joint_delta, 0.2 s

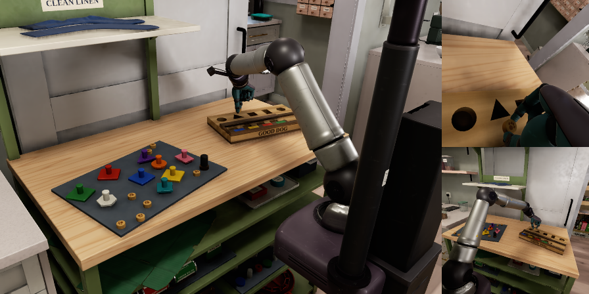R joints 0 41 -24 69 -17 43 53, 680 -222 90, 2 -4 -100, 53 -85 5, 8, tips 15 30 124, 15 62 125, 7 45 63, -10 43 56, -22 42 51. Torso joints 600. Base. Camera -322 758 625, 67 -59 -45, -66 -75 2

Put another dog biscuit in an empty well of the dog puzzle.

R601528534444527487418492t501508498i501493498m500499502r500499502l500500501
